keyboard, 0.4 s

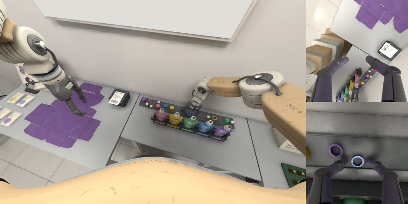R 264 665 358, -1 100 0, 96 1 -28, 40, tips 0 -29 146, 0 28 146. L -277 345 220, 0 100 0, -32 0 95, 40, tips 0 29 146, 0 -28 146. Base. Head 0 55. Camera 684, 0 82 57, 100 0 0

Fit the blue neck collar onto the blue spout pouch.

R> x11 thumb 0 8 0 index 0 -4 1
